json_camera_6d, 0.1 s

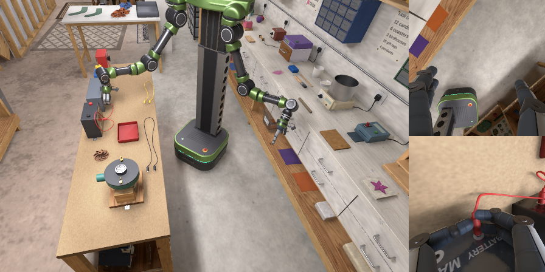R -702 -229 1735, -3 94 33, 15 33 -93, 5, tips 0 -14 127, 12 5 132, -12 11 130. L 508 9 1624, -4 77 63, -65 46 -60, 126, tips 0 75 145, 12 -74 147, -12 -74 147. Base. Camera 1972, 5 -71 -70
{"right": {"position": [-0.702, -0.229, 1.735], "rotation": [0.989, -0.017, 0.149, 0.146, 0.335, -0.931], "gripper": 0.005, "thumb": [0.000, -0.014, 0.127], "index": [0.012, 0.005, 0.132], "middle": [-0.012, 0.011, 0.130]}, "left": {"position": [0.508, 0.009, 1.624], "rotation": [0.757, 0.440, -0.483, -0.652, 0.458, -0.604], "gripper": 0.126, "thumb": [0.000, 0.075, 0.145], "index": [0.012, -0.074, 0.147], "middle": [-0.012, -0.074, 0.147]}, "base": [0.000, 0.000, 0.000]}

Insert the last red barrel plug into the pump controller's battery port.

{"right": {"position": [-0.716, -0.228, 1.732], "rotation": [0.988, -0.012, 0.152, 0.147, 0.334, -0.931], "gripper": 0.002, "thumb": [0.000, -0.013, 0.127], "index": [0.012, 0.001, 0.129], "middle": [-0.012, 0.010, 0.129]}, "left": {"position": [0.507, 0.009, 1.623], "rotation": [0.757, 0.439, -0.484, -0.653, 0.460, -0.602], "gripper": 0.126, "thumb": [0.000, 0.075, 0.145], "index": [0.012, -0.074, 0.147], "middle": [-0.012, -0.074, 0.147]}, "base": [0.000, 0.000, 0.000]}
